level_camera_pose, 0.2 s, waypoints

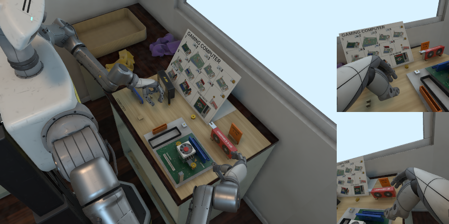R 220 947 491, -29 64 71, 92 0 38, 69, tips 12 8 134, 26 94 136, 7 94 135, -11 43 71. L -57 1013 841, 30 90 -32, -84 9 -53, 23, tips 15 -31 134, 26 -70 135, 7 -70 135, -11 -44 71. Base. Camera 1133, 0 79 61, 100 0 0
R555737373471564571592500538069t500500500i500500500m500500500r500500500 L486753460530590468416509447023t500500500i500500500m500500500r500500500 B500500500

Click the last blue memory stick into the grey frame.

Ri499501500m500501500 L475757472525593474415508448023m499499499
